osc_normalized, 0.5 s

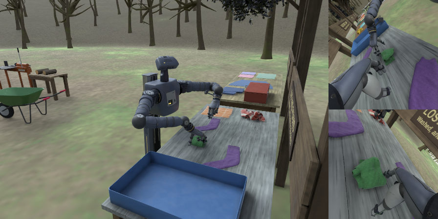R 460 -153 842, 1 2 -100, 57 82 2, 96, tips 15 -12 123, 24 106 124, 6 106 126, -10 40 66, -21 39 60. L 427 134 951, 0 -1 -100, -14 99 -1, 44, tips 15 -17 124, 24 -76 125, 6 -76 125, -10 -40 66, -22 -39 60. Base. Camera 1153 -1396 1616, -59 73 -34, 79 62 -2

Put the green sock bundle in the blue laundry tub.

[-0.037, 0.150, 0.125, -0.003, -0.001, -0.521, -1.00, 0.000, 0.000, 0.000, 0.000, 0.000, 0.000, 0.000, 0.000, 0.000, 0.000, 0.000, 0.000, 0.000, 0.000, 0.000, 0.000, 0.000, 0.000, 0.000, 0.000, 0.000, 0.08, 0.000, 0.000, 0.000, 0.000, 0.000, 0.000, 0.000, 0.000, 0.000, 0.000, 0.000, 0.000, 0.000, 0.000, 0.000, 0.000, 0.000, 0.000]
